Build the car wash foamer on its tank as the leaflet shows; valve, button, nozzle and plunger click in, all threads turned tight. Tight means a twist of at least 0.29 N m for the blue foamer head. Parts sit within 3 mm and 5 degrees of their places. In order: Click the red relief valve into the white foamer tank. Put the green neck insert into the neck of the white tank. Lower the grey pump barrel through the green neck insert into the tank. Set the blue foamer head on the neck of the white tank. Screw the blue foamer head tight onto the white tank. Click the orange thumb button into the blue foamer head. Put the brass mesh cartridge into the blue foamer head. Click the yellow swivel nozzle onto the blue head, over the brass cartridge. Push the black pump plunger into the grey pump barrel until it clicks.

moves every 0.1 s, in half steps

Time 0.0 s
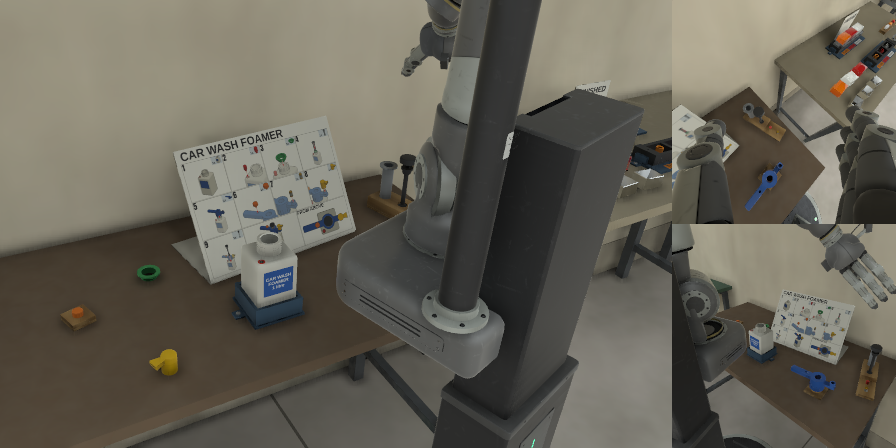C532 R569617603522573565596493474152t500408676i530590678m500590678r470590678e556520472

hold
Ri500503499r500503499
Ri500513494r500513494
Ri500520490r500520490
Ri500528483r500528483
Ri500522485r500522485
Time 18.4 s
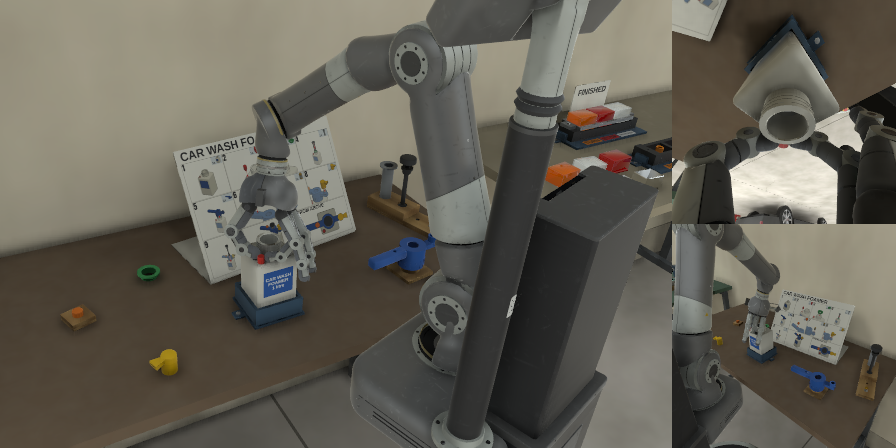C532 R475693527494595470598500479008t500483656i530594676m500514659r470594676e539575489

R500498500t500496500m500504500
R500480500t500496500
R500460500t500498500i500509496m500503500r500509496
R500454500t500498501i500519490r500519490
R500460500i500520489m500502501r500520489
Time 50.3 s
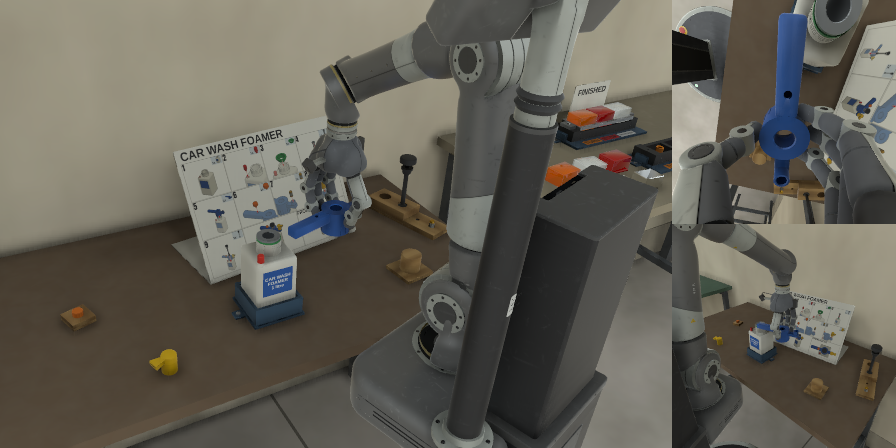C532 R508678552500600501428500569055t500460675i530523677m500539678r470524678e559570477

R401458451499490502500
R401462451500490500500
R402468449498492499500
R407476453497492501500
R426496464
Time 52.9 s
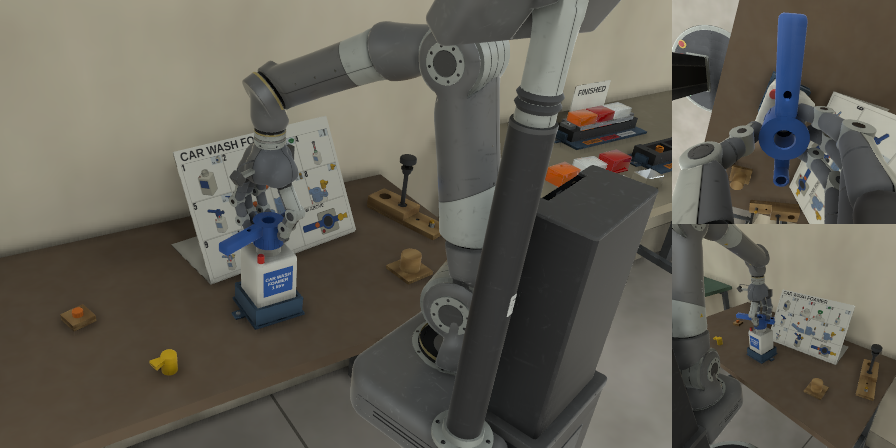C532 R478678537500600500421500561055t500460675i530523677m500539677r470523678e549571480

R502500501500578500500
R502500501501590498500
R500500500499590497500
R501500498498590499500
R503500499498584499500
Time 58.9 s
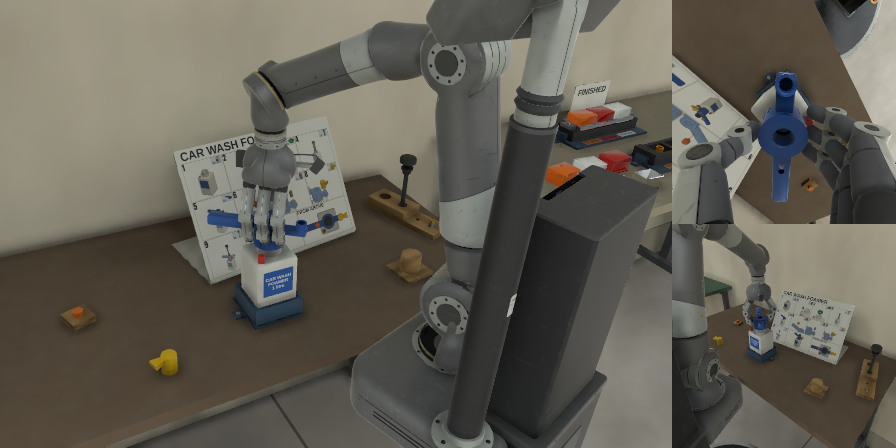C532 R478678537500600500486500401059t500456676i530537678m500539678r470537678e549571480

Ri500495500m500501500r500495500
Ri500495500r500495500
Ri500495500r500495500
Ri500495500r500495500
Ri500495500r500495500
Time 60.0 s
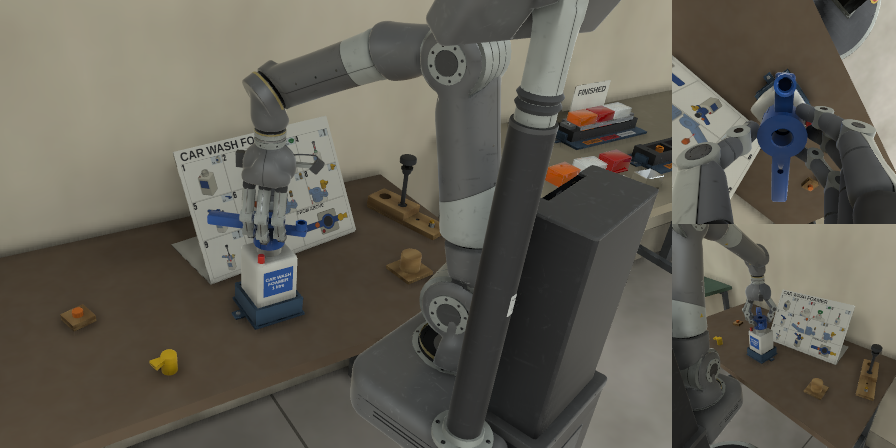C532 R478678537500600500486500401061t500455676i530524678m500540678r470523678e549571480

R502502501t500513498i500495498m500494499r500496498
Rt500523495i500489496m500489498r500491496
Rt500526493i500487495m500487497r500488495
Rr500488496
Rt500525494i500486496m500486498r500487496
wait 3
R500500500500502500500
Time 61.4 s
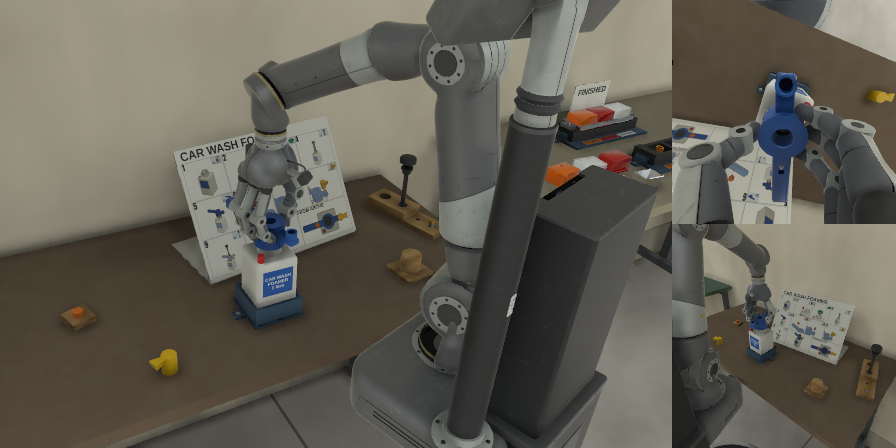C532 R478678537500600500424500435056t500458675i530522678m500538678r470522678e549571480

R501500503500598500500
R502500504500596500500
R503500502501596498500
R503500502501596498500
R503500502500596500500
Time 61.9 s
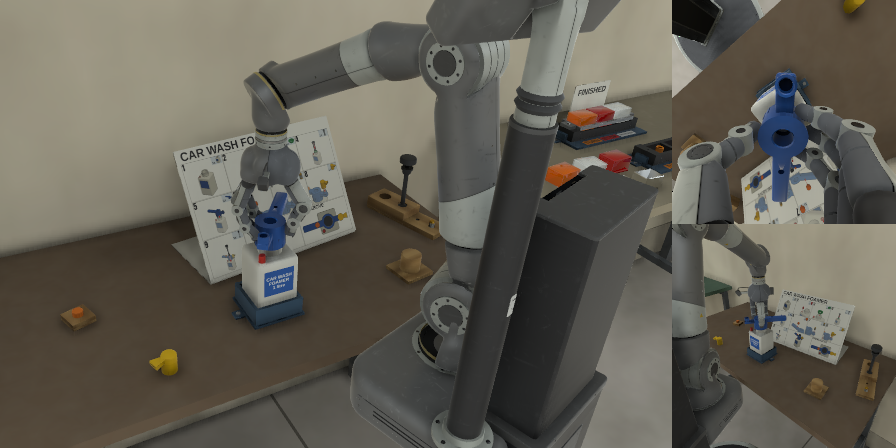C532 R478679538500600500402500521056t500458675i530522678m500538678r470522678e549571480

R503500502500596500500
R503500499500596500500
R503500499501596498500
R503500499499598497500
R503500499498598499500
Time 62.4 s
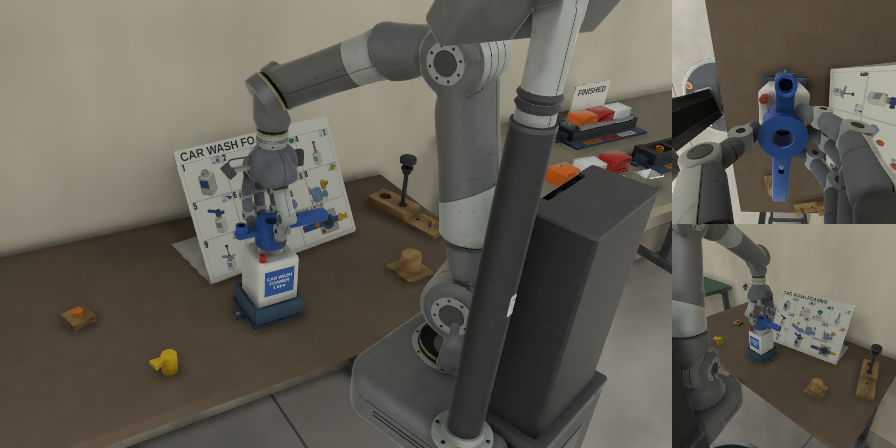C532 R479679538500600500459500591056t500458675i530522678m500538678r470522678e549571479

R503500499500594500500
R501500498500566500500
R501500498500528500500
hold
hold
Rt500523494i500488496m500487497r500488496
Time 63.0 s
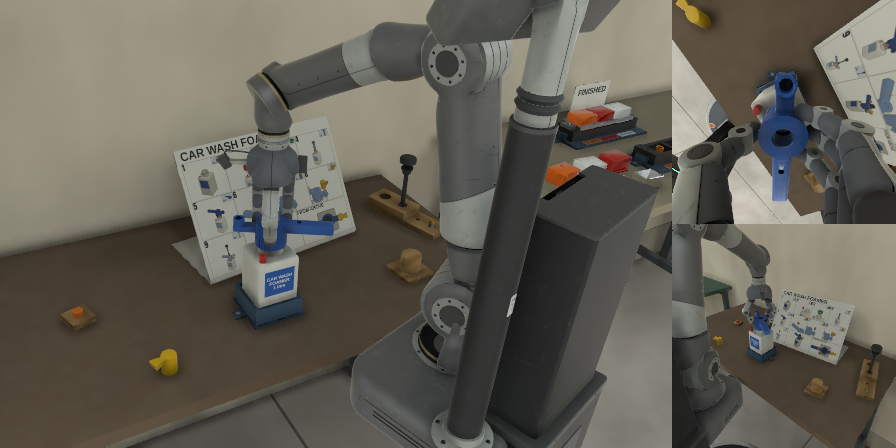C532 R479679537499600500497500600056t500458675i530522678m500538678r470522678e549571479

Rt500510498i500494498m500494499r500495498
Rt500499500i500501500m500501500r500501500
Rt500498500i500502500m500502500r500502500
Rt500497500i500503500m500503500r500503500
Rt500497500i500504500m500504500r500504500
Rt500491500i500516500m500509500r500516500
Rt500493500i500523499m500506500r500520500
Rt500497500i500519499m500502500r500516500
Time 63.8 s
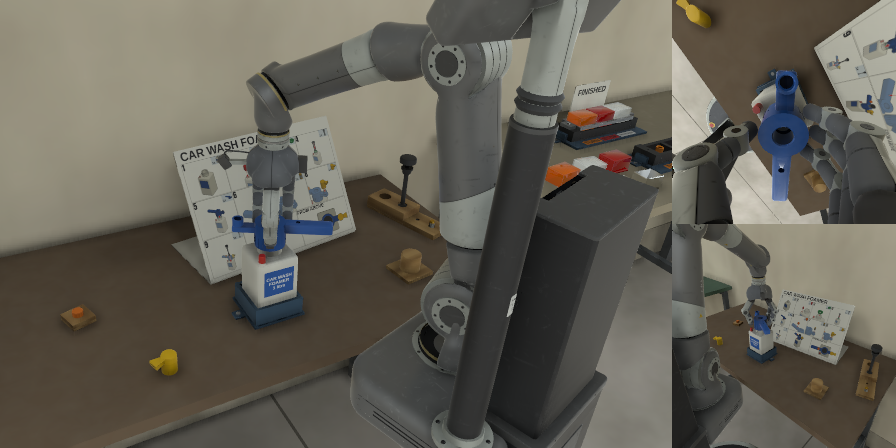C532 R479679537500600500497500600073t500450676i530538678m500546678r470537678e549571479

Rt500502500i500508500m500498500r500508500
Rt500504500
Ri500498500
Ri500498500
hold
R500498500
R500484500
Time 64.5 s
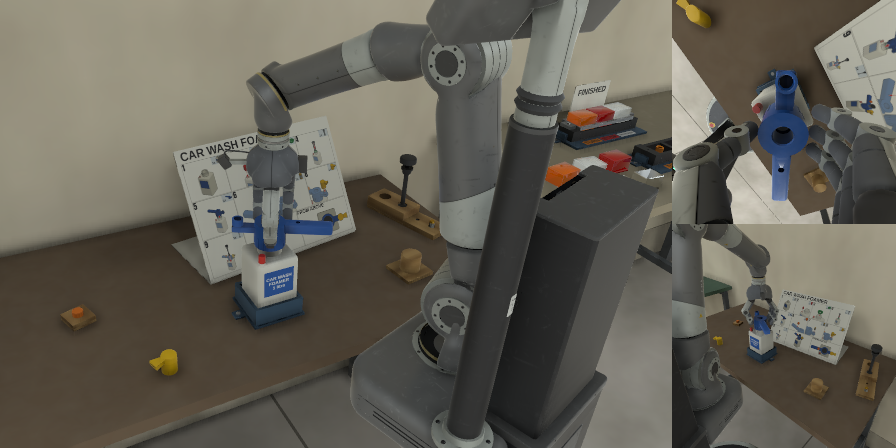C532 R479679537500600500497500600068t500453676i530545678m500545678r470544678e549571479

R500468500
R500460500500486500500
R500460500498466499500
R500468500498442499500
R500484500500420500500
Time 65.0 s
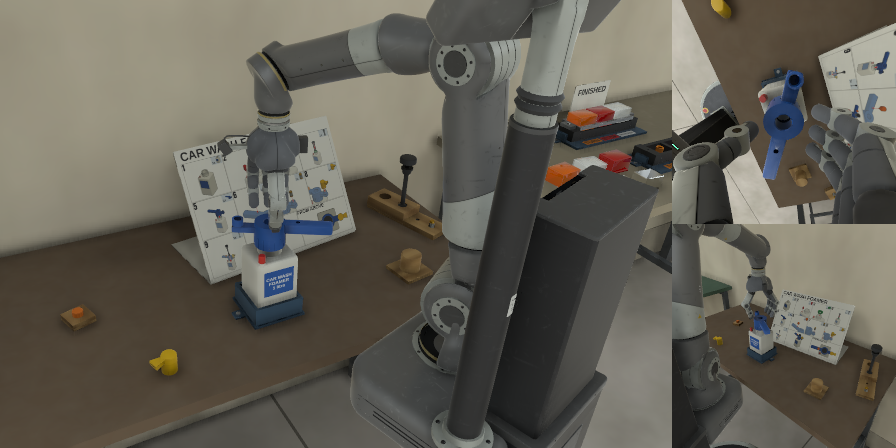C532 R479669537500600500472500596068t500453676i530544678m500545678r470544678e552571478

R498494499500410500500
R499498497501406498500
R501500498500406500500
R502500501500406500500
R502500501500406500500
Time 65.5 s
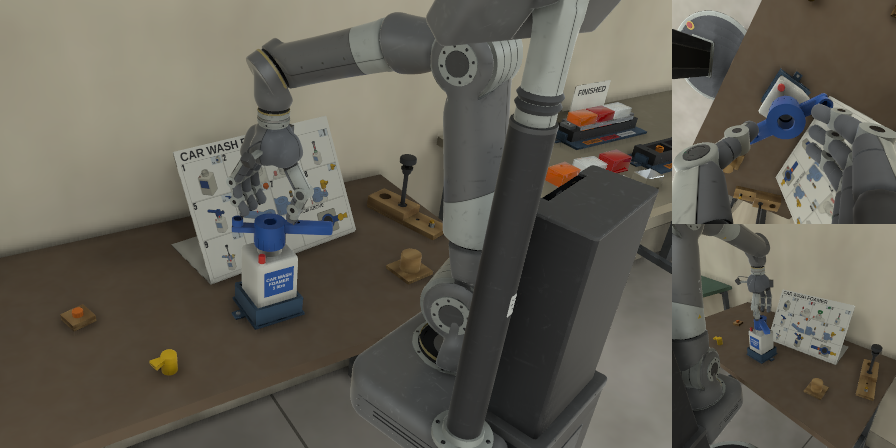C532 R479668537500600500408500538068t500453676i530544678m500545678r470544678e552570477

R498500499500406500500
R498500499500406500500
R500500500500406500500
R500500500500406500500
R500500500500406500500
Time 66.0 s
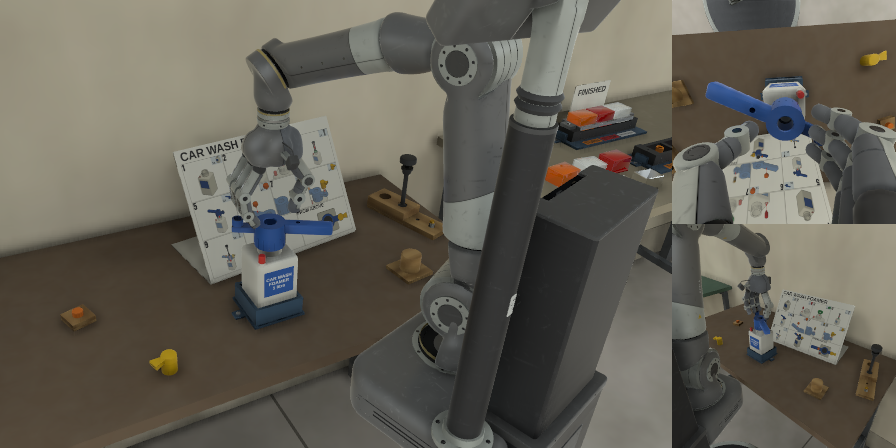C532 R479668537500600500413500451068t500453676i530544678m500545678r470544678e552570478

R500500500500406500500
R501502498500406500500
R501506498500404500500
R500514500500412500500
R500528500500434500500
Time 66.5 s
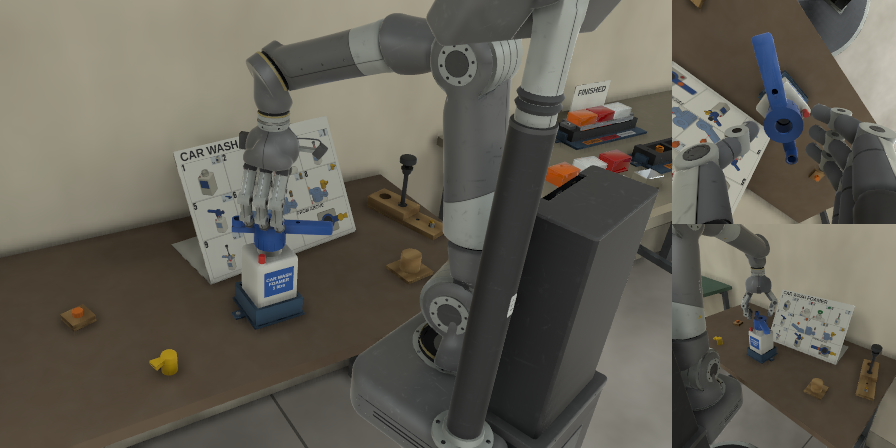C532 R479670537500600500484500401068t500453676i530544678m500545678r470544678e552571478

R500536500500458500500
R500536500
R500530500502496501500
R500520500
R501510498
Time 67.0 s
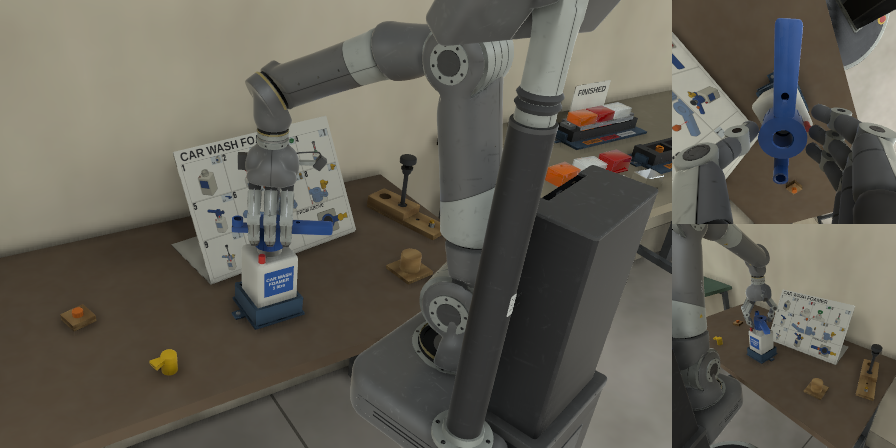C532 R479678537500600500503500400068t500453676i530544678m500545678r470544678e550571479

hold
R500500500
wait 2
Rt500505500i500495500m500495500r500495500
hold
Rt500505500i500495500m500495500r500495500
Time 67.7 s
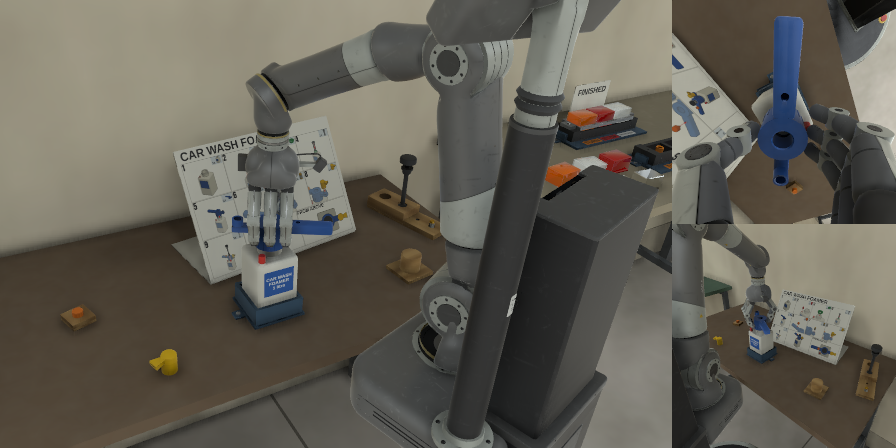C532 R479679537500600500503500400061t500456676i530541678m500541678r470541678e550571479

Rt500501500i500495500m500495500r500495500
Rt500499500i500495500m500495500r500495500
Ri500495500m500499500r500495500
Ri500495500r500495500
Ri500495500m500501500r500495500
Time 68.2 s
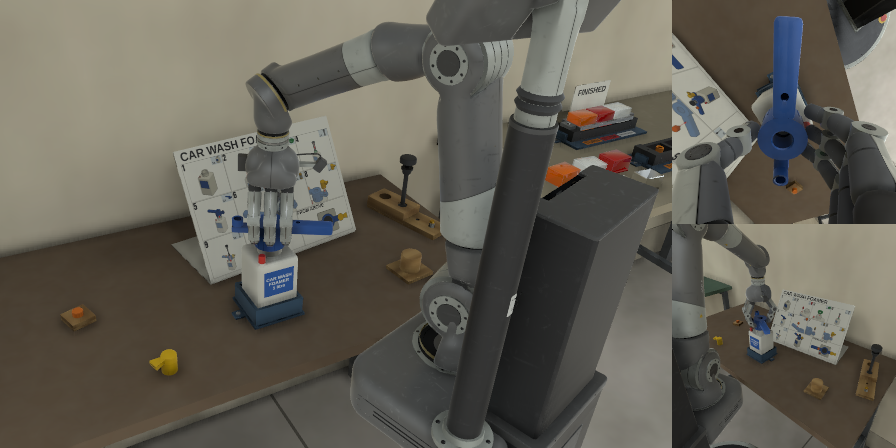C532 R479679537500600500503500400060t500456676i530534678m500539678r470534678e550571479

Ri500495500r500495500
Ri500495500r500495500
Ri500495500r500495500
Ri500495500r500495500
Ri500495500r500495500
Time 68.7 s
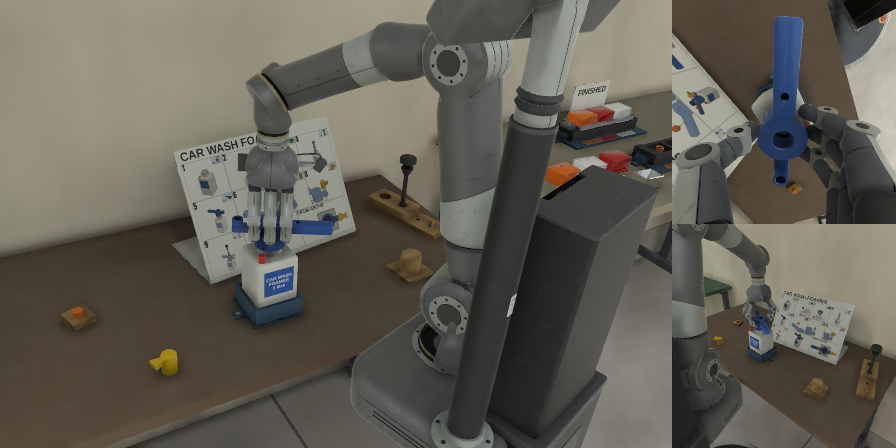C532 R479679537500600500503500400060t500456676i530527678m500539678r470527678e550571479

Ri500495500r500495500
Ri500495500r500500499
Ri500495500r500501500
Ri500495500
Ri500495500
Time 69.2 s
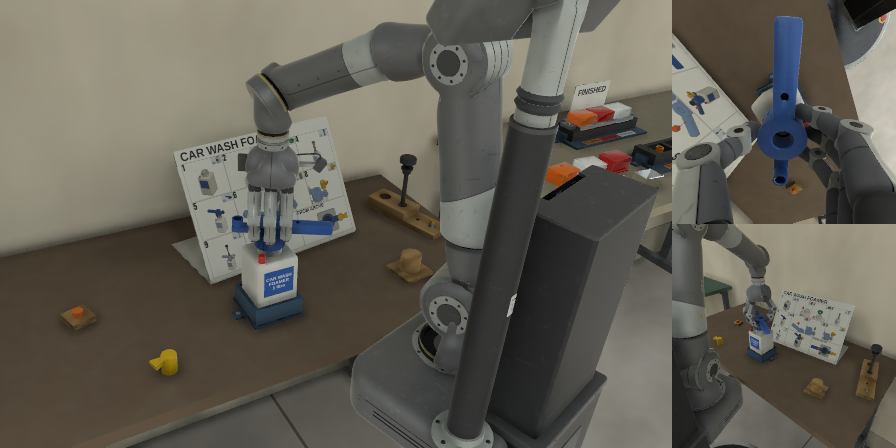C532 R479679537500600500503500400061t500455676i530521678m500539678r470527678e550571479

Rt500508499i500497499m500495499r500495499
Rt500518496i500493497m500490498r500490497
Rt500527493i500489495m500486497r500487495
Ri500488495r500488496
R500500500t500526493i500487495m500486497r500487496
Rt500525494
Ri500487496
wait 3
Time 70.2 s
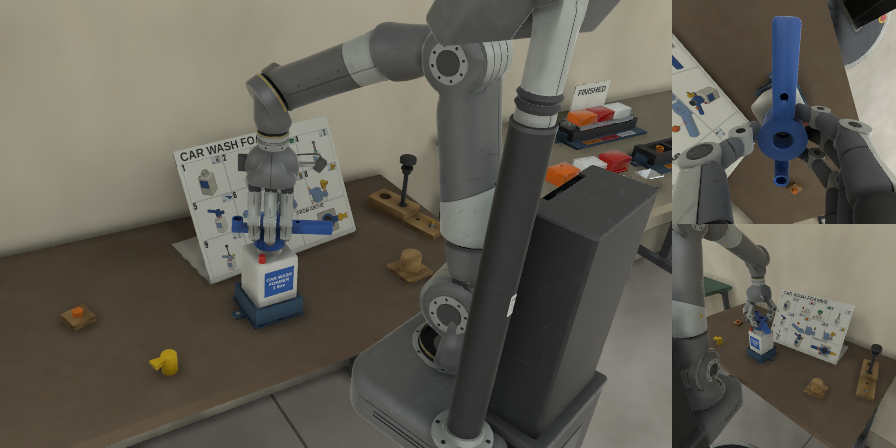C532 R479679537500600500503500400055t500459675i530519678m500537678r470525678e550571479

R500498500500518500500
R498500499500556500500
R498500499500584500500
R500500500500594500500
R500500500500594500500
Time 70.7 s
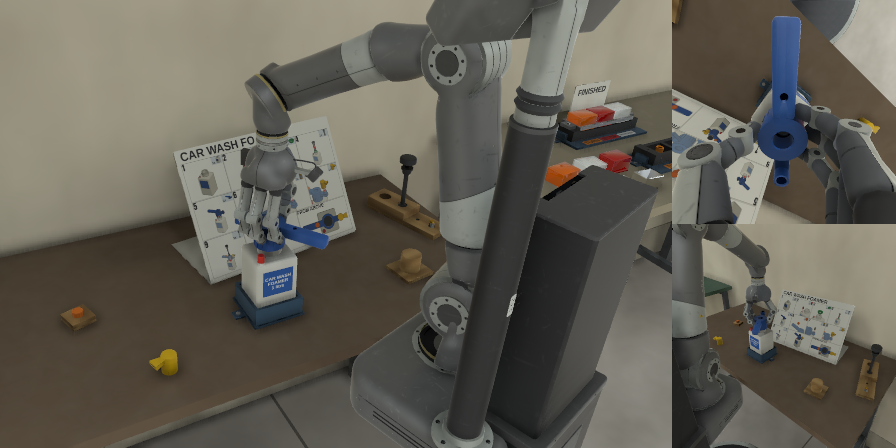C532 R479679537500600500450500414055t500459675i530519678m500537678r470525678e549571480

R497500501500594500500
R497500501500594500500
R499500502500594500500
R501500503500594500500
R501500503501596498500e492502493
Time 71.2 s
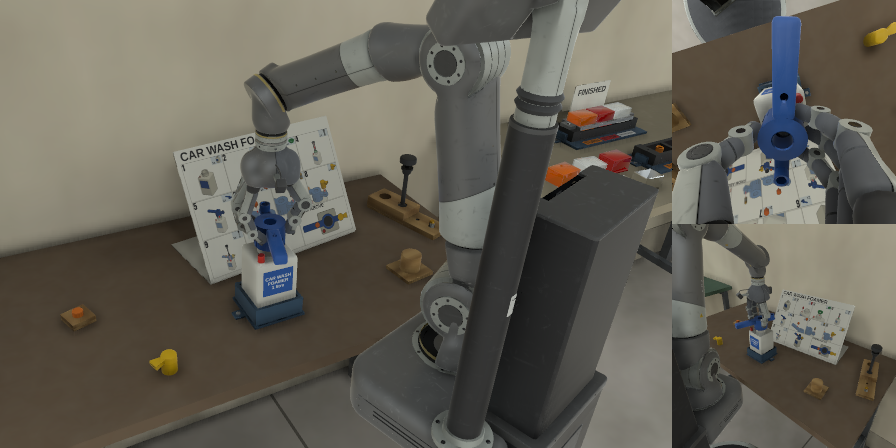C532 R478679537499600500401499486055t500459675i530519678m500537678r470525678e549571480

R499500502501596498500
R499500502500604500500
R502500504500602500500
R502500504500598500500
R501502503501598498500
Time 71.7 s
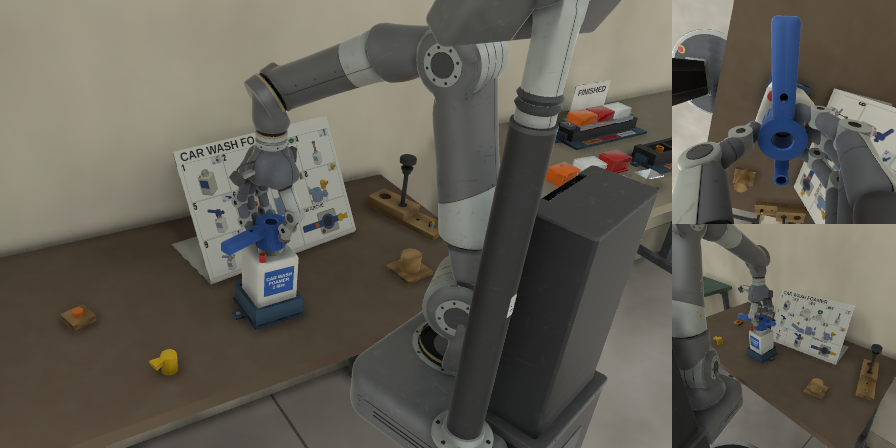C532 R478679537499600500430500572055t500459675i530519678m500537678r470525678e548571479

R501500503501598498500
R502500501500598500500
R502500501500586500500
R502500501500548500500
R500500500500514500500
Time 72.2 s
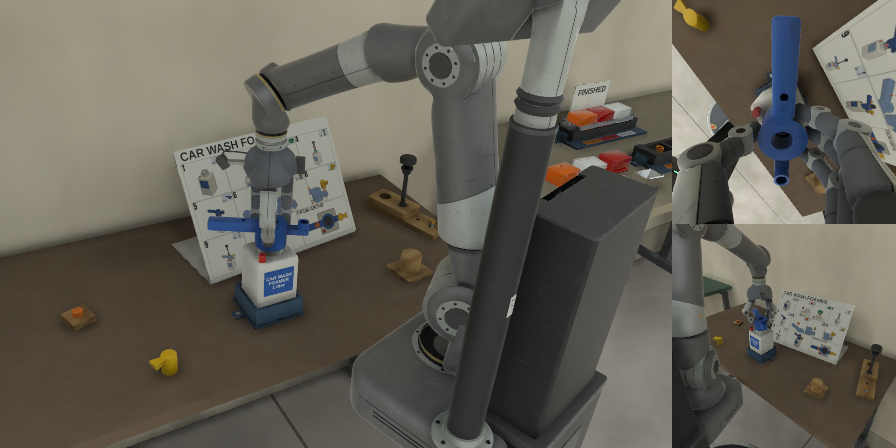C532 R478679538500600500500500600055t500459675i530519678m500537678r470525678e547571479

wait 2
Rt500516497i500491497m500491499r500492498
Rt500504500i500498500m500498500r500498500
Rt500499500i500501500m500501500r500501500
Rt500498500i500502500m500502500r500502500
Rt500497500i500503500m500503500r500503500
Rt500495500i500507500m500505500r500507500
Rt500490500i500521500m500509500r500520500
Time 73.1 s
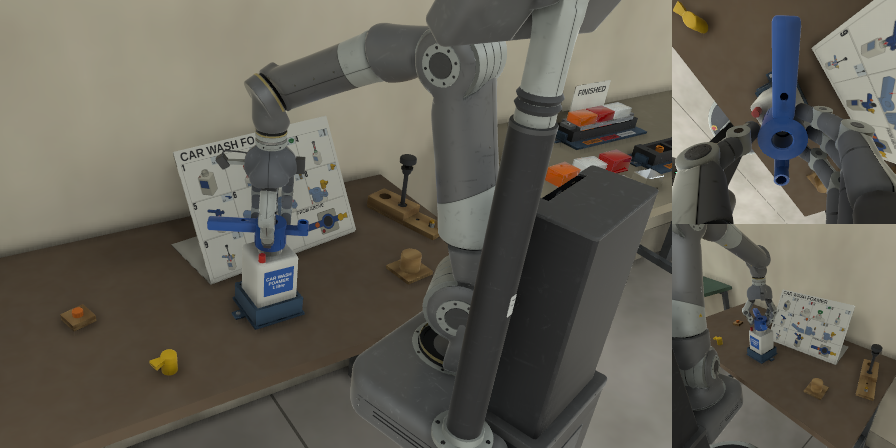C532 R478679538500600500501500600063t500455676i530523678m500541678r470529678e547571479

Ri500525499m500505500r500516500
Rt500495500i500517500m500501500
Rt500501500i500507500
Rt500505500r500501500
Rt500506500
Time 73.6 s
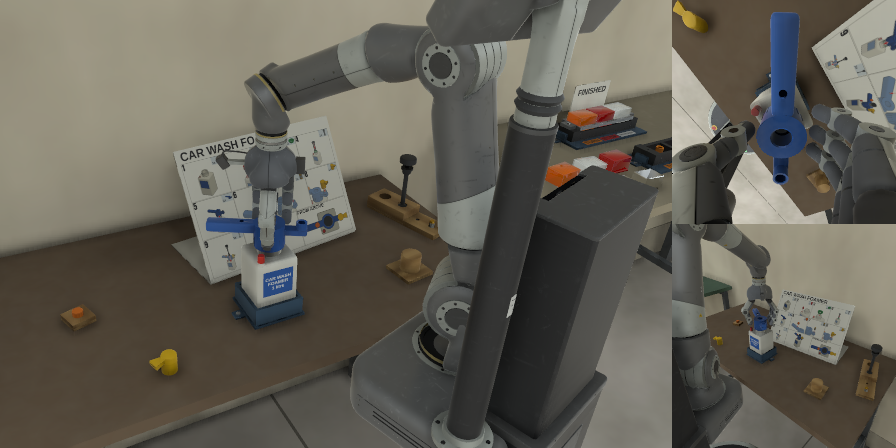C532 R478679538500600500501500600073t500449676i530545678m500545678r470544678e547571479

Rt500504500
hold
R500492500
R500476500
R500462500500496500500
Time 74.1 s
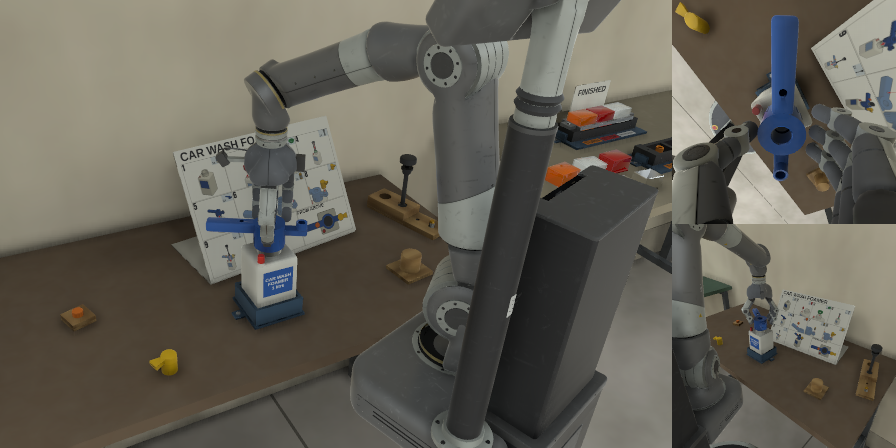C532 R478677538500600500501500600069t500453676i530545678m500545678r470544678e548571478

R503458499500478500500
R502464501500454500500
R500476500501430498500
R498488499501412498500
R499496497498406499500
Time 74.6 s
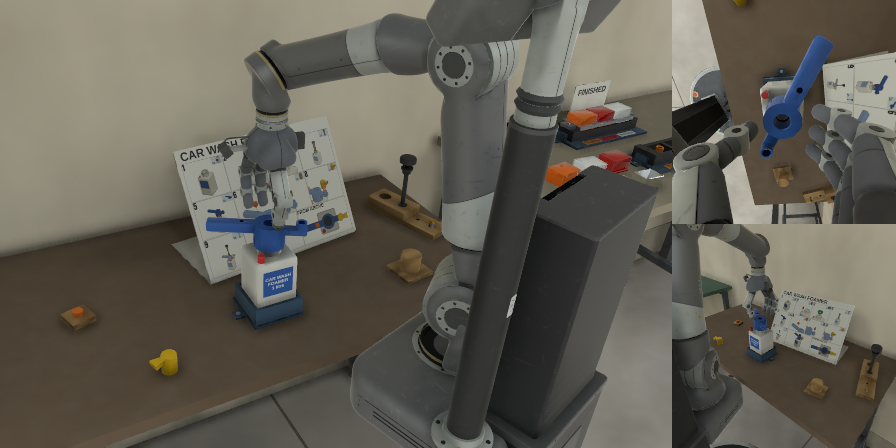C532 R478669538500600501451499587069t500453676i530545678m500545678r470544678e551571477

R503500499498406499500
R502502501500406500500
R500500500500406500500
R501500498500406500500
R500500500500406500500
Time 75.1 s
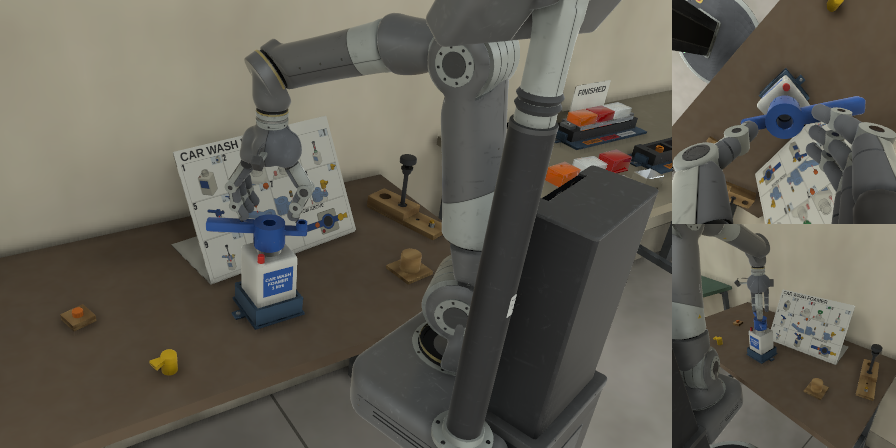C532 R478669537500600500401500516069t500453676i530545678m500545678r470544678e552571477

R500500500500404500500
R501500498500404500500
R501500498500406500500
R500500500500406500500
R500500500500406500500
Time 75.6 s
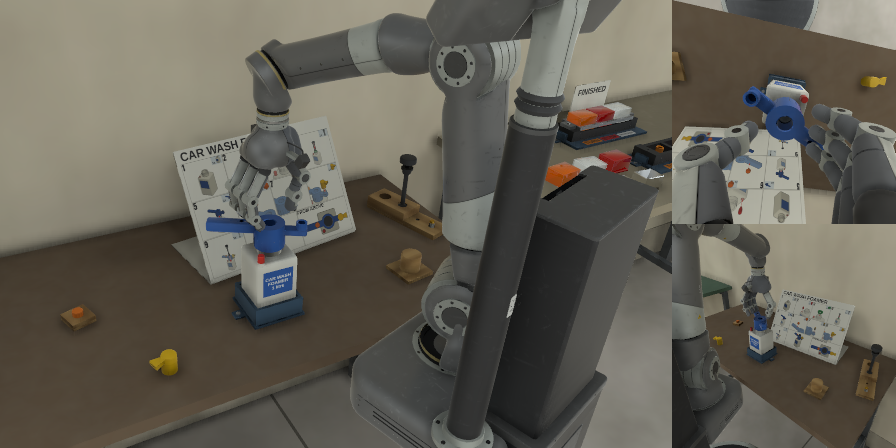C532 R479669537500600500427500431069t500453676i530545678m500545678r470544678e552571477

R501504498500406500500
R501508498500406500500
R500518500500422500500
R500532500500444500500
R502538501500470500500
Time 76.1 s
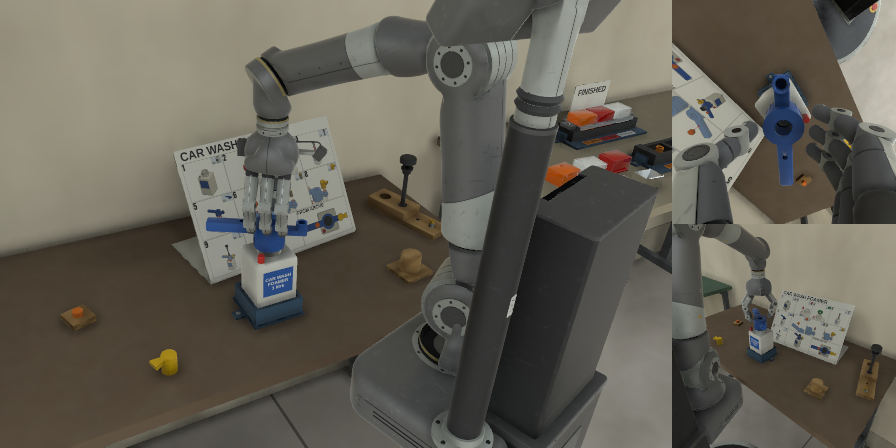C532 R479673537500600499496499400069t500453676i530545678m500545678r470544678e551571478

R502534501500490500500
R500524500
R500516500
R500508500
hold
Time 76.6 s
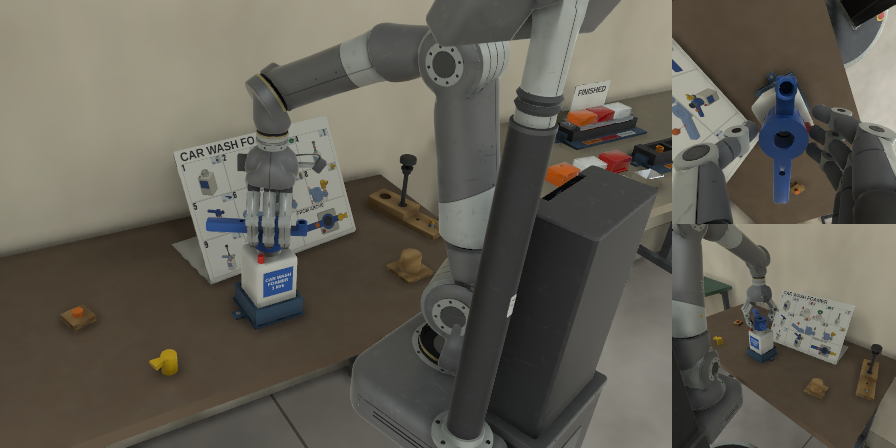C532 R479679537500600499500499400069t500453676i530545678m500545678r470544678e548571479

hold
Rt500502500i500497500m500497500r500497500
Rt500505500i500495500m500495500r500495500
Ri500495500m500495500r500495500
Rt500505500i500495500m500495500r500495500
Rt500505500i500495500m500495500r500495500
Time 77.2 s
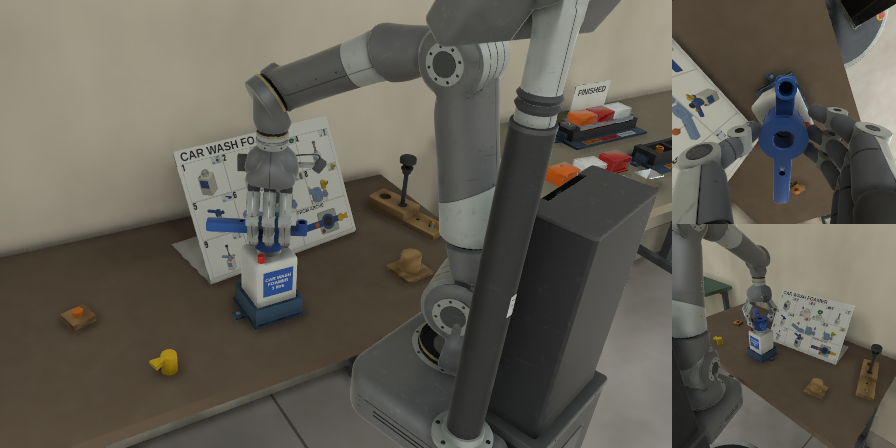C532 R479679537500600499500499400059t500457676i530539678m500540678r470539678e549571479

Rt500505500i500495500m500499500r500495500
Rt500499500i500494500r500495500
Rt500499500i500494500r500494500
Ri500494500r500494500
Ri500494500r500494500
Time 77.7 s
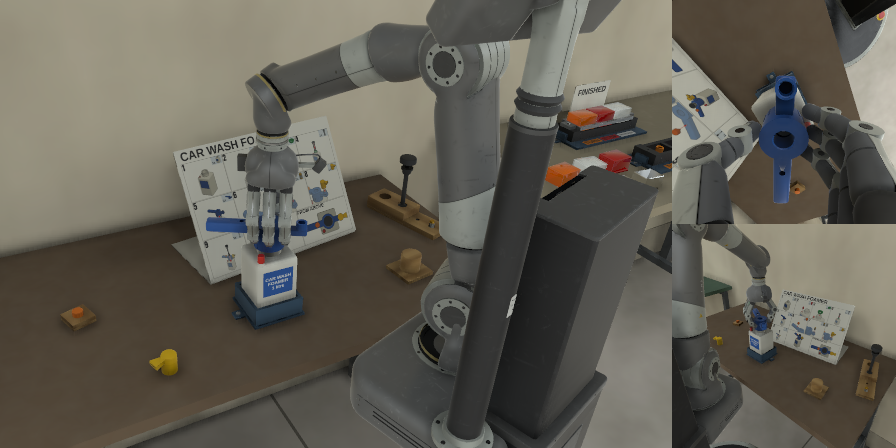C532 R479679537500600499500499400060t500457676i530531678m500540678r470531678e549571479

Ri500494500r500494500
Ri500494500r500494500
Ri500494500r500499500
Ri500494500
Ri500494500
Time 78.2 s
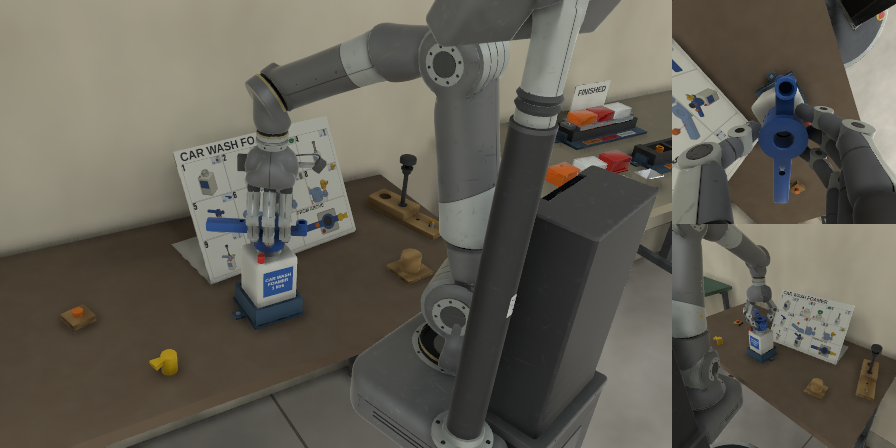C532 R479679537500600499500499400060t500457676i530522678m500540678r470528679e549571479

Ri500494500
Rt500503499i500498499m500498499r500497499
Rt500513498i500495498m500493499r500493498
Rt500523495i500490496m500489498r500488497
Rt500526493i500488495m500487497r500487496
Ri500488495r500487496
Rt500525493i500486495m500485497r500485496
R501500498i500487496
Rt500525493
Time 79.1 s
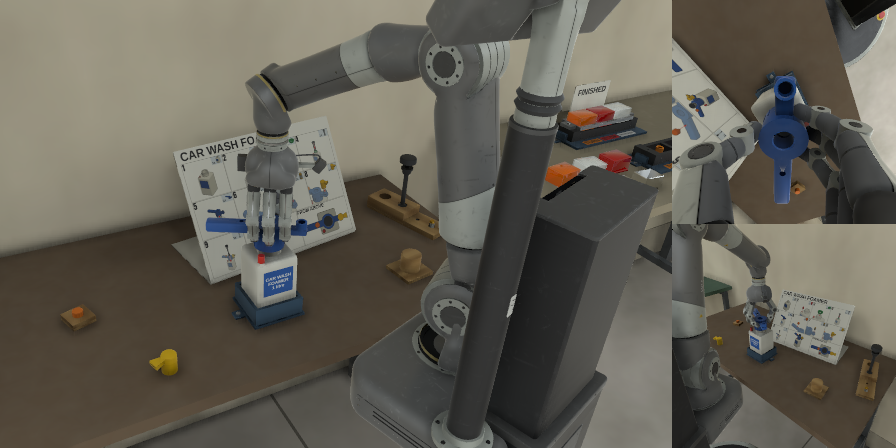C532 R479680537500600499500499400055t500460675i530519678m500538678r470526678e549571479

R500500500
hold
R500500500500502500500
R501500498500532500500
R501500498501570498500
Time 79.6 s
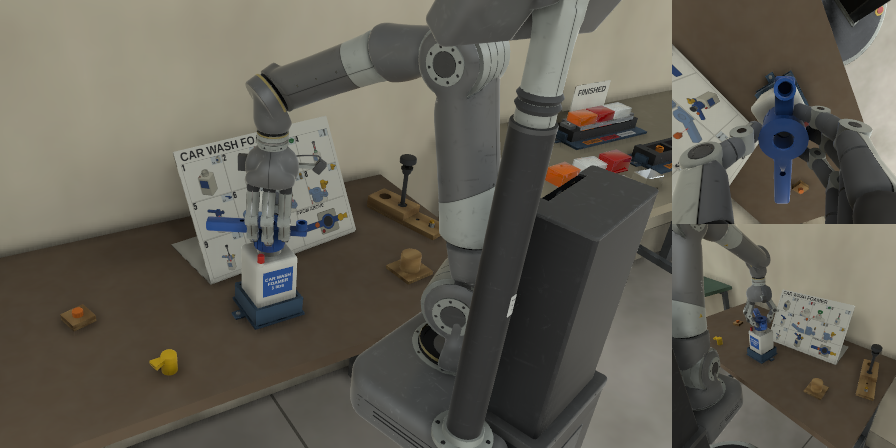C532 R479680537500600499490499401055t500460675i530519678m500538678r470526678e549571479

R498500499501590498500
R500500500502594501500
R500500500502594501500
R500500500500594500500
R497500501500594500500
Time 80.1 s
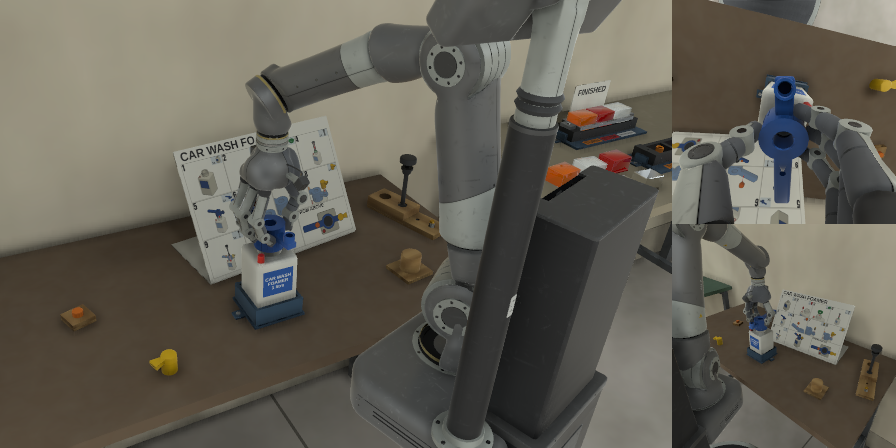C532 R478680537499600500422499437055t500460675i530519678m500538678r470526678e549571479

R500500500501594498500
R500500500499594497500
R499500502500594500500
R499500502500594500500
R502500501500594500500
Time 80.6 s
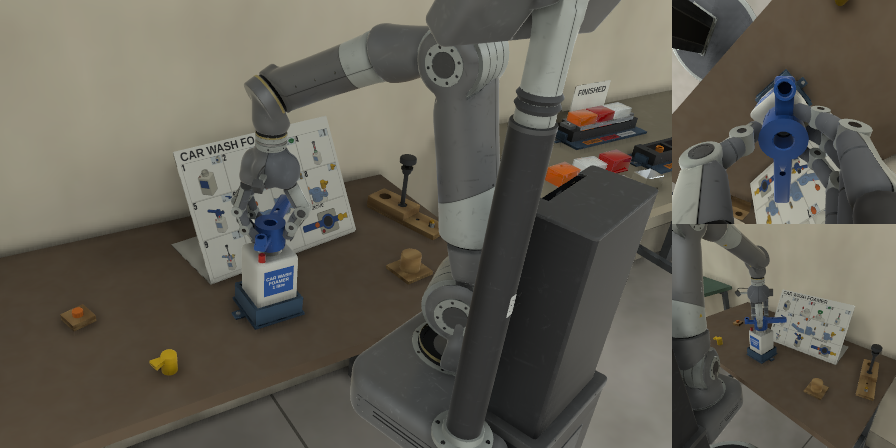C532 R478680537499600500405500531055t500460675i530519678m500538678r470526678e548571479

R500500500500596500500
R500500500500598500500
R499500502498600499500
R499500502498598499500e489500496
R500500500500598500500
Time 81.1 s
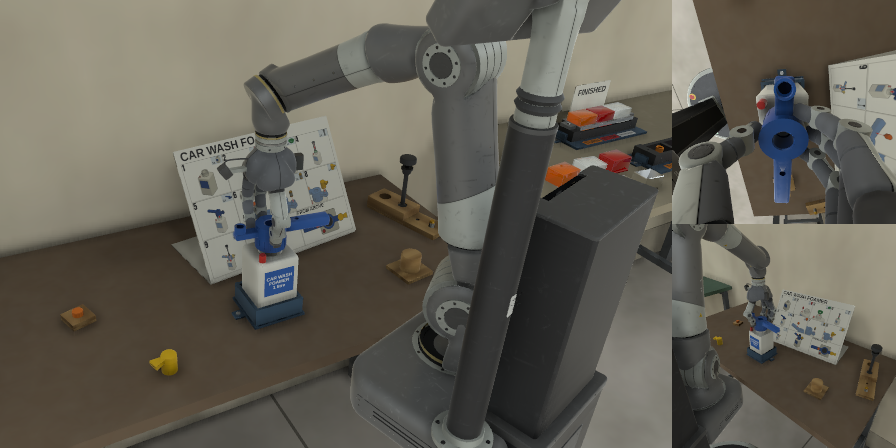C532 R478680537500600500469500595055t500460675i530519678m500538678r470526678e547571478

R501500498500576500500
R502500501498536499500
hold
hold
R503500499500500500500
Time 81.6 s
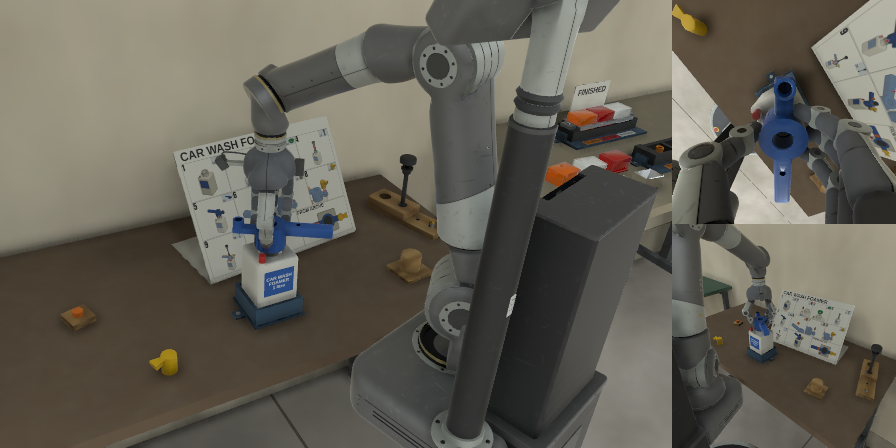C532 R478680537500600500503500600055t500460675i530519678m500538678r470526678e547571478

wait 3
Rt500513497i500494498m500493499r500493498
Rt500501500i500499500m500499500r500499500
Rt500498500i500501500m500501500r500501500
R501500498t500498500i500503500m500503500r500503500
Rt500497500i500504500m500504500r500504500
R500500500t500493500i500513500m500508500r500512500
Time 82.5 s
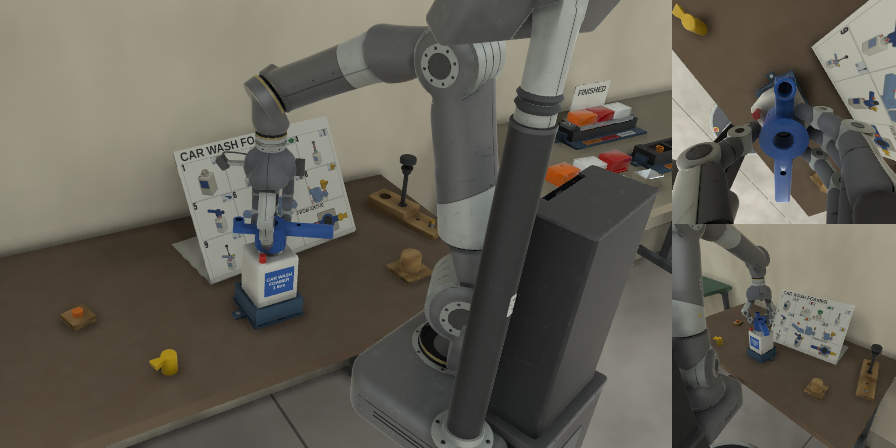C532 R478680537500600500503500600062t500456676i530523678m500542678r470530678e547571478

Rt500491500i500523499m500509500r500519499
Rt500495500i500526499m500505500r500514499
Rt500500501i500514500m500499500r500507500
Rt500503500i500504500m500496500r500501500
Ri500498500
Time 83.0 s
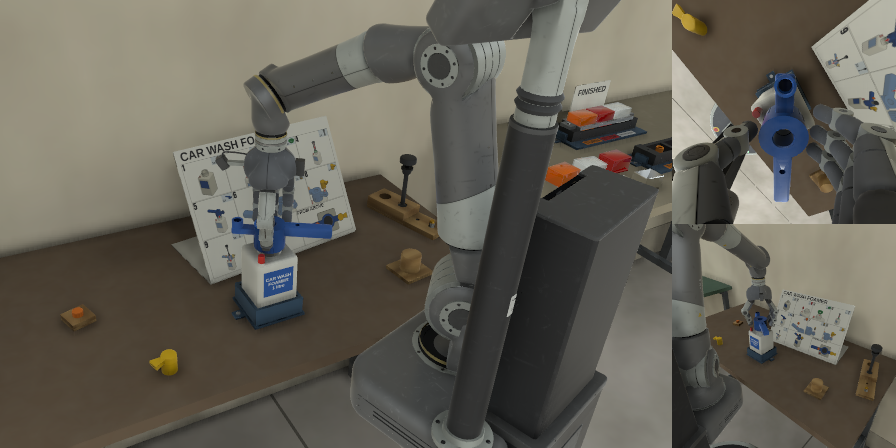C532 R478680537500600500503500600069t500452676i530546678m500545678r470545678e547571478

Ri500498500m500498500
hold
R500498500
R500488500
R500472500
R501460498500490500500
R501458498500472500500
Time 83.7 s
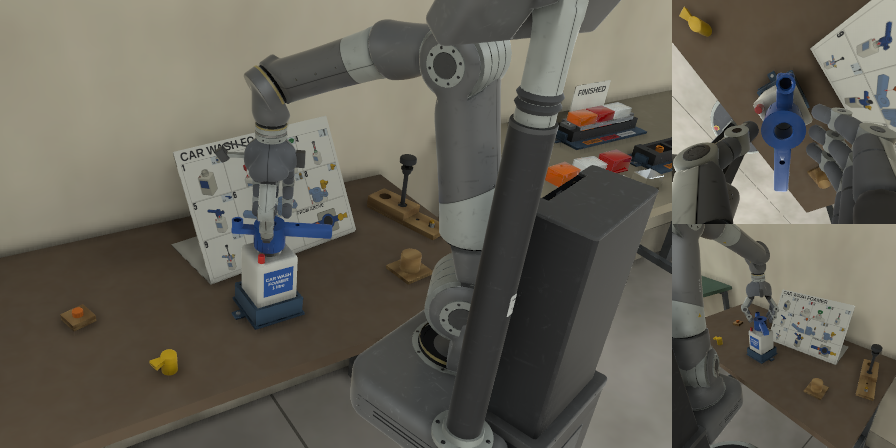C532 R478674537500600500500500600068t500453676i530545678m500545678r470545678e549571477

R500466500500446500500
R500482500500422500500
R500492500501410498500
R502496501501406498500
R500500500498406499500
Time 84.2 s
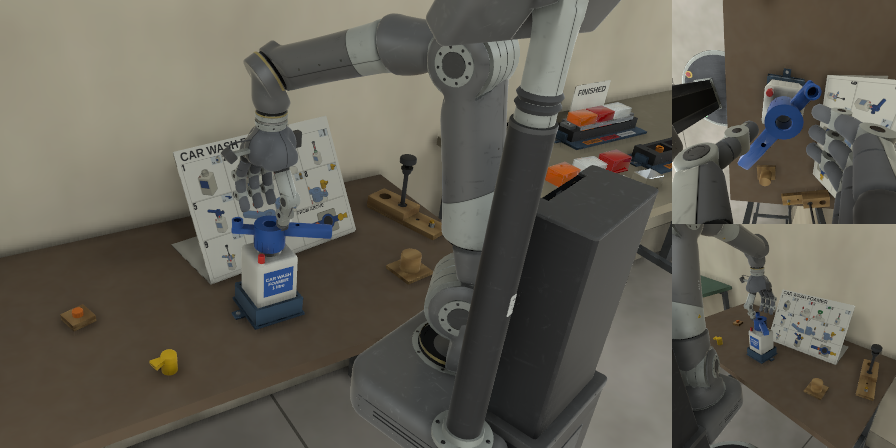C532 R478669537500600501434499575068t500453676i530545678m500545678r470545678e551571477

R500502500498404499500
R500502500500404500500
R503500499500406500500
R501498498500406500500
R500500500500404500500
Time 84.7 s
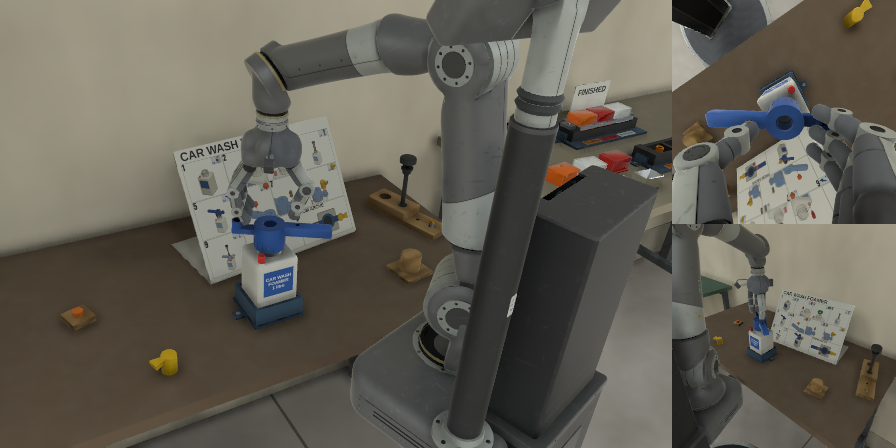C532 R478669537500600500400500494068t500453676i530545678m500545678r470545678e551571477

R500500500500404500500
R502500501500406500500
R500500500500406500500
R501502498500404500500
R501506498500406500500
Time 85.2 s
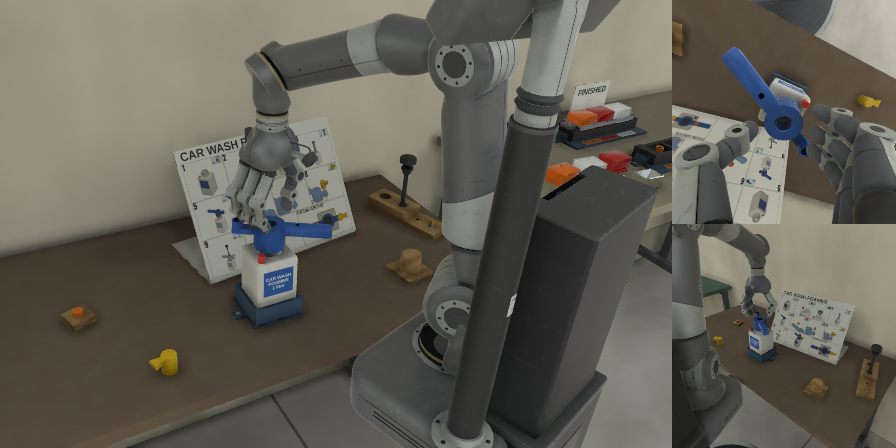C532 R478670537500600500445500417068t500453676i530545678m500545678r470545678e551571477

R500510500500410500500
R500522500500428500500
R500534500500450500500
R502538501500476500500
R500532500
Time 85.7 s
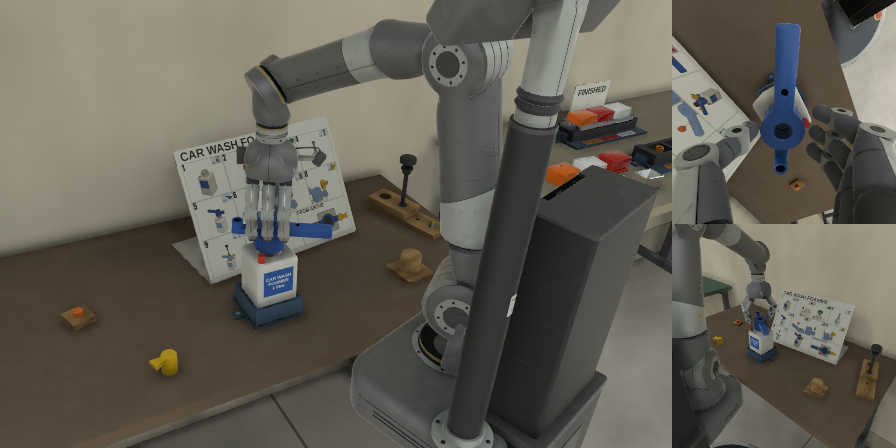C532 R478677537500600499499499400068t500453676i530545678m500545678r470545678e549571478

R500522500
R500514500
hold
hold
Rm500499500r500499500
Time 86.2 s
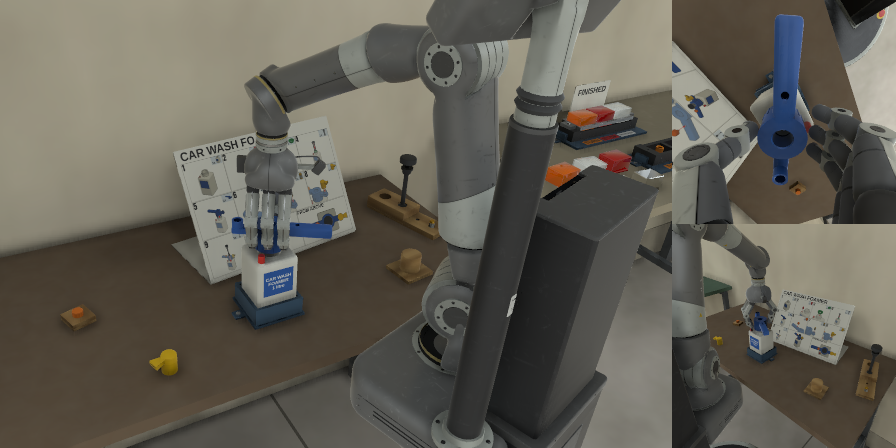C532 R478680537500600500499500400068t500453676i530545678m500545678r470545678e548571479

Rt500505500i500495500m500495500r500495500
hold
Rt500505500i500495500m500495500r500495500
Rt500499500i500495500m500495500r500495500
Rt500499500i500495500m500495500r500495500
